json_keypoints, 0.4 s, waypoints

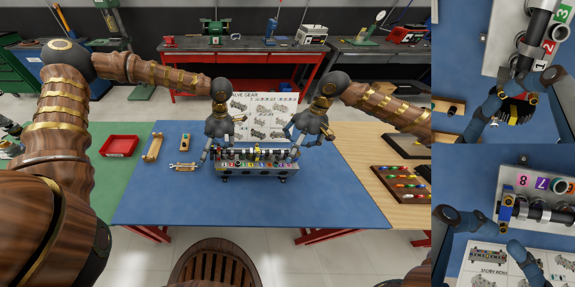R 628 -284 183, 0 0 -100, 45 89 0, 21, tips 0 -20 163, 145 0 158, 0 20 163, -146 0 158. L 567 78 163, 0 1 -100, -38 -93 -1, 10, tips 0 14 164, 146 0 157, 0 -16 164, -146 0 158. Base. Head 10 48. Camera 114 12 690, 65 12 -75, 18 -98 0
{"right": {"points": [628.2, -284.3, 303.2, 618.6, -302.8, 183.2, 636.8, -266.2, 183.1], "thumb": [0.0, -20.3, 163.3], "index": [145.2, 0.0, 158.0], "middle": [0.3, 20.2, 163.2], "ring": [-145.6, 0.0, 157.8]}, "left": {"points": [567.0, 77.1, 283.3, 561.5, 64.0, 163.2, 572.8, 91.7, 163.4], "thumb": [0.0, 13.9, 164.0], "index": [146.3, 0.0, 157.3], "middle": [0.4, -15.5, 163.7], "ring": [-145.8, -0.1, 157.8]}, "base": [0.0, 0.0, 0.000], "head": [0.176, 0.841]}

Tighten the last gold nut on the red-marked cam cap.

{"right": {"points": [628.3, -284.0, 303.1, 618.7, -302.6, 183.2, 637.0, -265.9, 183.0], "thumb": [0.0, -20.4, 163.2], "index": [144.9, 0.0, 158.2], "middle": [0.7, 20.3, 163.2], "ring": [-145.1, 0.0, 158.2]}, "left": {"points": [566.8, 78.5, 282.3, 561.7, 69.8, 162.3, 572.0, 87.0, 162.3], "thumb": [0.0, 1.2, 153.0], "index": [134.4, 0.0, 166.7], "middle": [0.0, 4.7, 146.8], "ring": [-135.0, -0.1, 166.3]}}
